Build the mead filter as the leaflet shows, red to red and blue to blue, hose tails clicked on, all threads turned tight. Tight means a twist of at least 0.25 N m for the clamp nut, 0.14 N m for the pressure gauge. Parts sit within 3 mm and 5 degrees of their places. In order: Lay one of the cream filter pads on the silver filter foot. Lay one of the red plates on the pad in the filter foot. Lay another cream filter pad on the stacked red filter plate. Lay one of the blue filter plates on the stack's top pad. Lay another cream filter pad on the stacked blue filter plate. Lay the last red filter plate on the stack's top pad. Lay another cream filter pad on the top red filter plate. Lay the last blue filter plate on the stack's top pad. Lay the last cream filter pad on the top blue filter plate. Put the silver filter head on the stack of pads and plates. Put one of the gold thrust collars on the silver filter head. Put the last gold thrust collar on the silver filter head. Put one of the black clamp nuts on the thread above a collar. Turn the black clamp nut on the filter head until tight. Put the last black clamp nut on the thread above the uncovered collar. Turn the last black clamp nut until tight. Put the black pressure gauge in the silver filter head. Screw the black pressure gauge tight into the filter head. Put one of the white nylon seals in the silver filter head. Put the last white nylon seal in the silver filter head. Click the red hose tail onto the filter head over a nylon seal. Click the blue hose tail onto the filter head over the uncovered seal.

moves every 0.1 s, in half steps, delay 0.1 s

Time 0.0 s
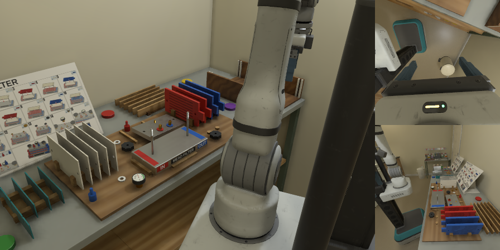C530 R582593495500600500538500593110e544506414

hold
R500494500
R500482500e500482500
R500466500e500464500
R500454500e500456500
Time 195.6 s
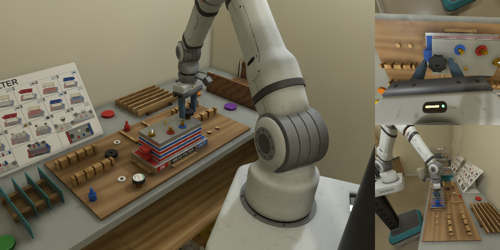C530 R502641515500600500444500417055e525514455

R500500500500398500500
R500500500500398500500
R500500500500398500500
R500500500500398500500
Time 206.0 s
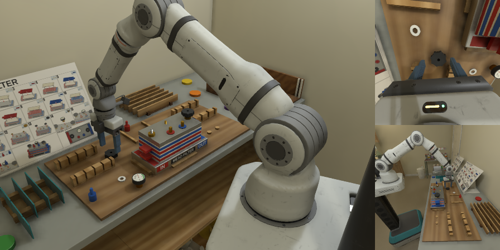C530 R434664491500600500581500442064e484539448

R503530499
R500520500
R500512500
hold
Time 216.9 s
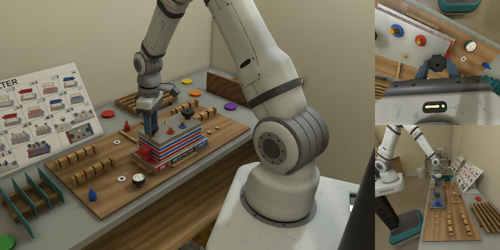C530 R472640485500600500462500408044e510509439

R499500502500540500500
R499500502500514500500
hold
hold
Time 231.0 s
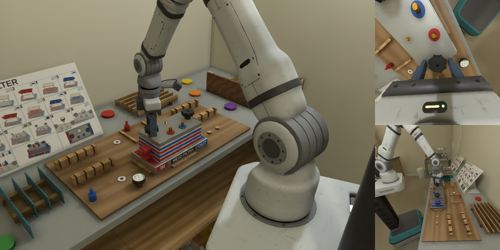C530 R472640485500600500536500407055e510509439

R500500500500390500500
R500500500500388500500
R500500500498388499500
R500500500498390499500
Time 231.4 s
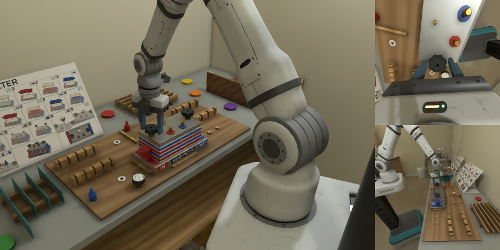C530 R472640485500600500593501464055e510509439

R500500500500390500500
R500500500500390500500
R500498500500388500500
R500500500500388500500
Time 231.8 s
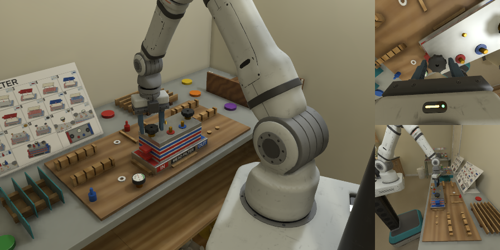C530 R472641485500600500590500544055e509509439

R500500500500390500500
R500500500500390500500
R500500500500388500500
R500500500500388500500
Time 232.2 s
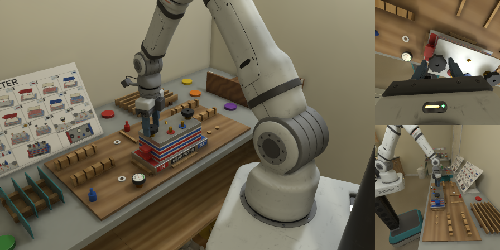C530 R472641485500600500528500596055e509509439

R501498498500390500500
R500498500500390500500
R500500500500390500500
R500500500500390500500
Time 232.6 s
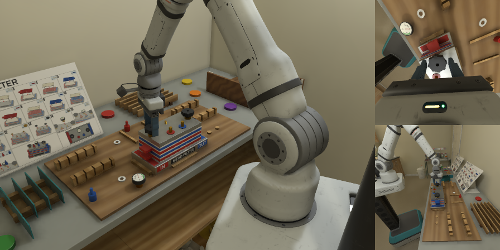C530 R472640485500600500448500586055e510509439

R500500500500388500500
R500500500500392500500
R500500500500408500500
R500500500500428500478
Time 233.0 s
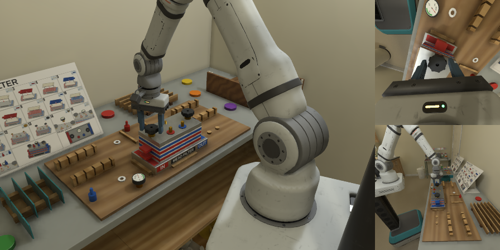C530 R472641485500600500402500521055e509509439

R502498501500462500500
R502498501500496500500
R500500500500530500500
R500500500502558501500
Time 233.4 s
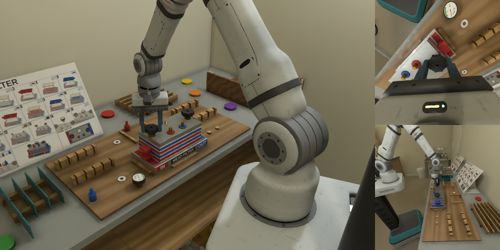C530 R472641485500600500401500489044e509509439

R500500500502584501500
R500500500500602500500
R500500500500610500500
R500500500500610500500
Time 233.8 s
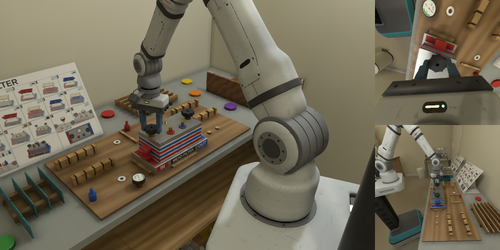C530 R472641485500600500411500546044e509509439

R500500500502610501500
R500500500502612501500
R500500500502612501500
R500500500502610501500
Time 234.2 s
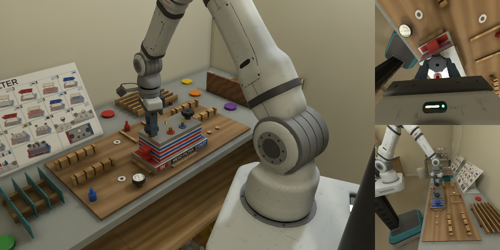C530 R472641485500600500473500596044e509509439

R500500500502610501500
R499500502502612501500
R499500502502612501500
R499500502502610501500
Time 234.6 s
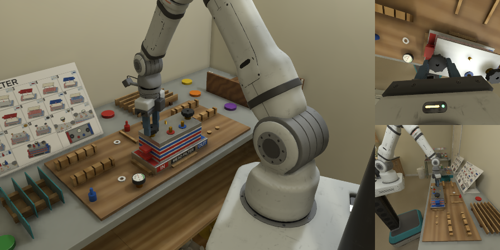C530 R472641484500600500553500585044e509509440

R499500502500610500500
R499500502500612500500
R501500503501612498500
R501500503501610498500
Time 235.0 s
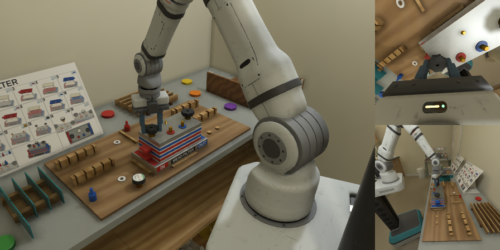C530 R472641484499600500598501518044e510509440

R501500503501610498500
R501500503500612500500
R501500503500612500500
R502500501500610500500
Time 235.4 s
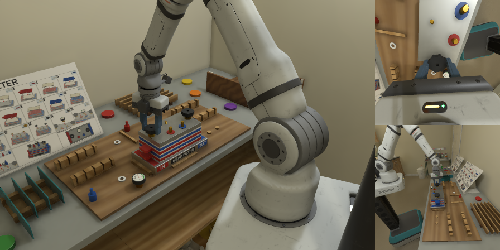C530 R472641484499600500580500440044e510509440

R502500501500610500500
R502500501500612500500
R502500501500612500500
R502500501500608500500
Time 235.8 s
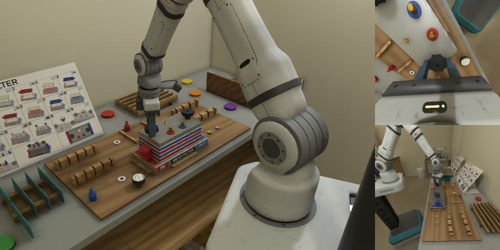C530 R472641485499600500510500400044e509509439

R502500501500592500500
R502500501500572500500
R502500501500540500500
R502500501500514500500
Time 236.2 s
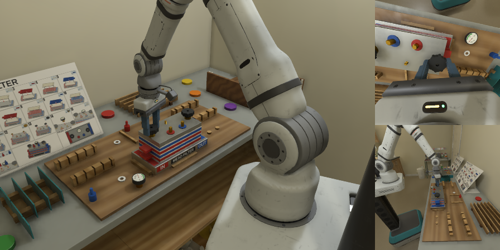C530 R472641485500600500445500417044e509509439

hold
hold
R502500501500496500510
R502500501500490500500
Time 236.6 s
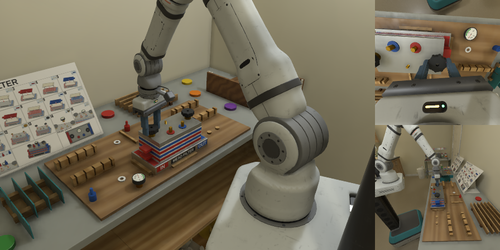C530 R472641485500600500439500421044e509509439

R502500501500468500500
R500500500500446500500
R501498498500422500500
R501498498500406500500
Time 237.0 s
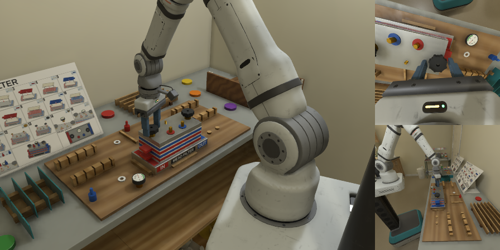C530 R472641485500600500458500409054e509509440

R500500500500400500500
R500500500500398500500
R500500500500396500500
R500500500500396500500
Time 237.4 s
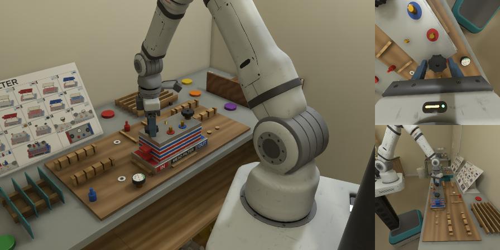C530 R472641485499600500529500404054e510509439

R500500500500398500500
R500500500501398498500
R500498500501398498500
R500498500498398499500
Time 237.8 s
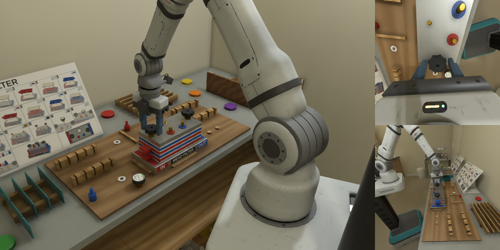C530 R472641485500600500588500452054e509509439

R500500500498396499500
R500500500500396500500
R500500500500398500500
R500500500500398500500
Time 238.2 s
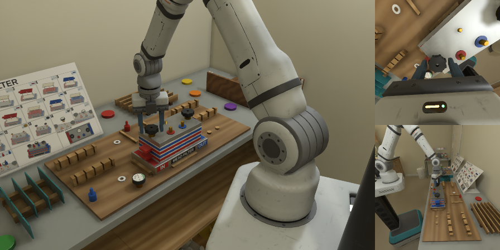C530 R472641485500600500596500527054e509509440

R502500501500398500500
R500500500500398500500
R500498500500398500500
R500500500500396500500
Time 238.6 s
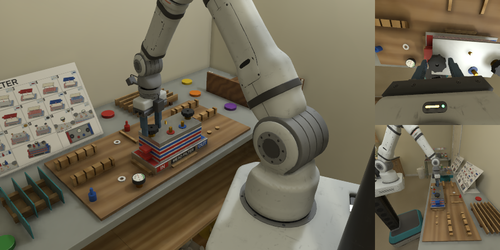C530 R472641485500600500551500586054e509509440

R500500500500396500500
R501500498500398500500
R500498500500398500500
R500500500500400500500
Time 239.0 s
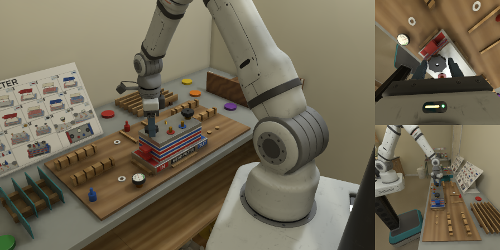C530 R472641485500600500477500597054e509509440

R500500500500414500500
R500500500500434500478
R500498500500466500500
R500500500500496500500
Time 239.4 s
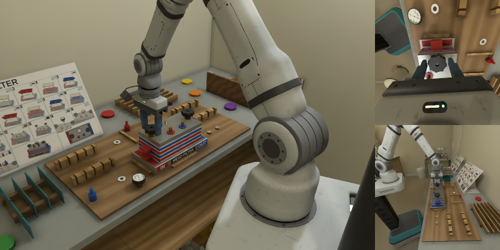C530 R472641485500600500424500565054e509509440

R500500500500528500500
R500500500500556500500
R500500500500580500500
R500500500500598500500
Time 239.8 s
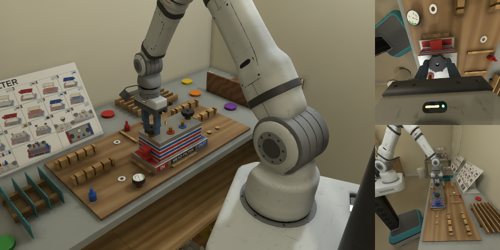C530 R472641485500600500436500576044e509509440

R500500500500606500500
R500500500500606500500
R500500500500606500500
R500500500500606500500
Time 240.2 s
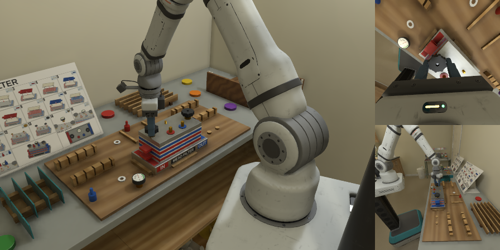C530 R472641485500600500505500600044e509509440

R500500500500606500500
R500500500500606500500
R500500500500606500500
R499500502500606500500
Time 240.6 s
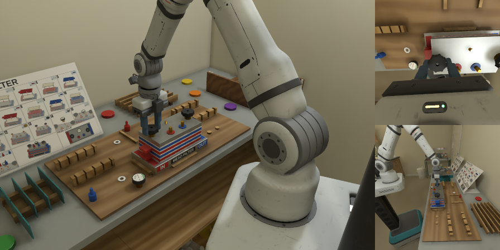C530 R472641484500600500575500566044e509509440

R499500502500606500500
R501500503500606500500
R501500503500606500500
R502500501500608500500
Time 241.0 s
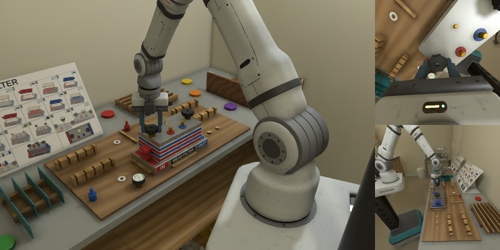C530 R472641484499600500600501494044e509509440

R502500501500608500500
R502500501500606500500
R502500501500606500500
R502500501500606500500
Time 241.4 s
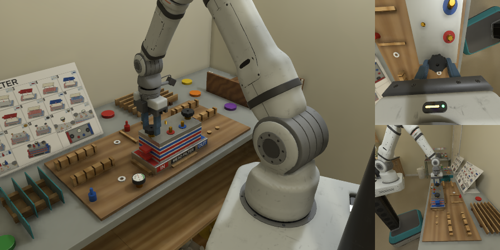C530 R472641484499600500566500425044e510509440

R502500501500592500500
R502500501501572498500
R502500501501542498500
R502500501500516500500
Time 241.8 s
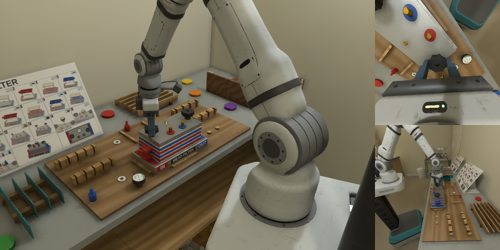C530 R472641485500600500507500400044e509509440

hold
hold
R502500501500516500500
R502500501500530500500
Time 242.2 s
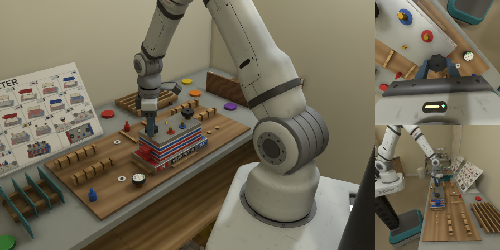C530 R472641485499600500500500400044e509509440

R502500501500544500500
R502500501500552500500
R502500501500550500500
R502500501500540500500
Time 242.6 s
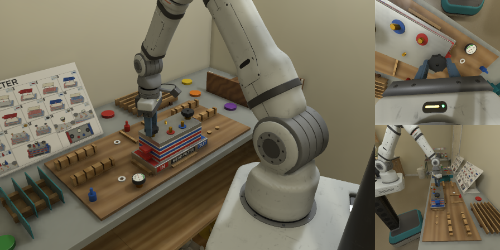C530 R472641485499600500473500404044e509509440

R502500501500524500500
hold
hold
R502500501501504498513
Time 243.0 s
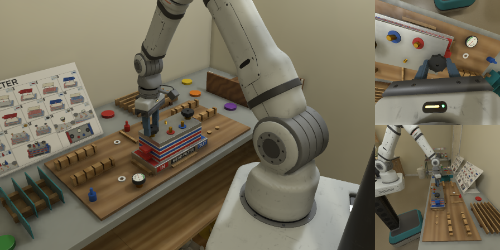C530 R472641485499600500457500410044e510509440

hold
hold
hold
hold
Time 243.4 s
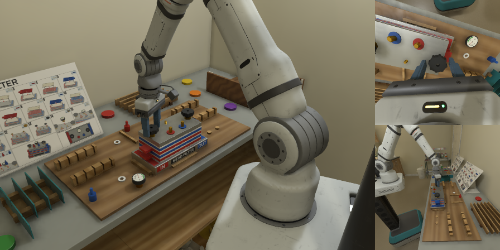C530 R472641485500600500456500410057e509509440

hold
R500494500
R498486499
R498474495500494500500
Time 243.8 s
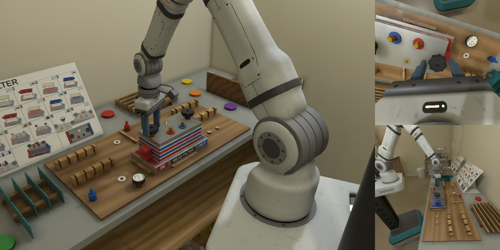C530 R472640485500600500456500410057e510509439

R498466489500488500500
R496470477500478500500
R494478470500470500500
R491484467500466500500
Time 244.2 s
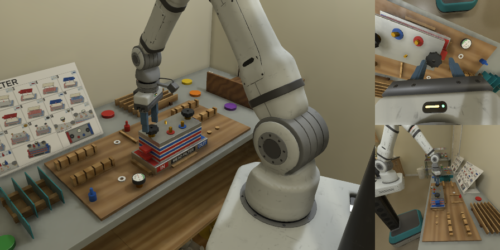C530 R471634481500600500467500406057e511505435

R491488467500464500500
R492492469500464500500
R492496469498464499500
R492500469498464499500
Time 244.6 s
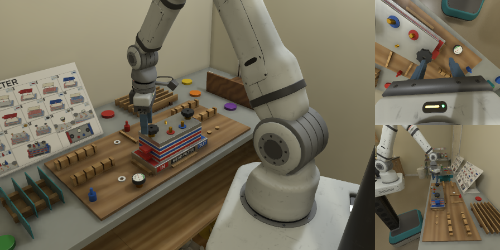C530 R469632474500600501493501400057e512502430

R492502471500464500500
R492508471500464500500
R494516472500464500500
R493524474500464500500
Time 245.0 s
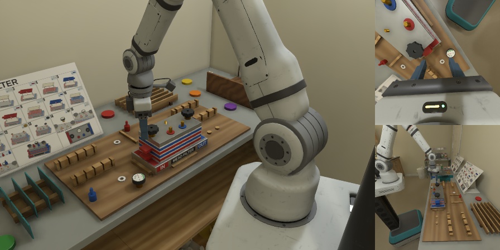C530 R468633468500600500521500402057e511502427

R492530476499464502500
R493538474498464499500
R493544474498464499500
R491548473500464500500
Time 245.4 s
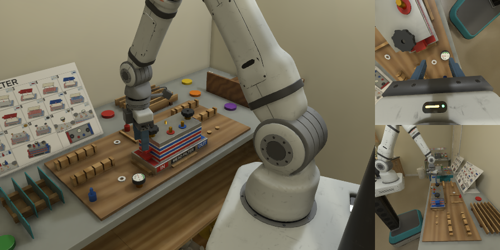C530 R466640462500600500547500411057e507504428

R492548471500464500500
R492548469500466500500
R492546469499468502500
R493542478499476502500
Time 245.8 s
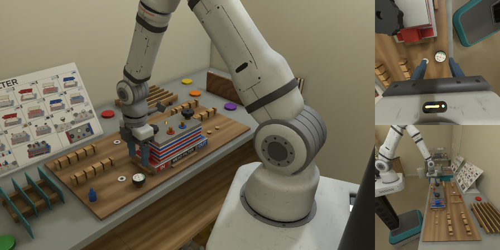C530 R464651456500600500568500427057e500509429

R496534488500486500500
R500522494
R501510498
R500504500
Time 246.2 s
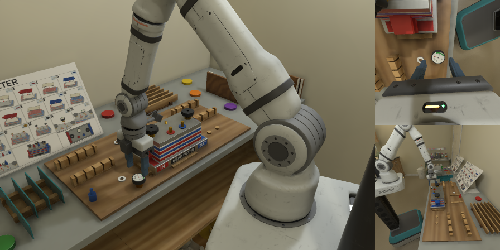C530 R463657453500600500575500433057e495513430

hold
hold
hold
hold
R503504499
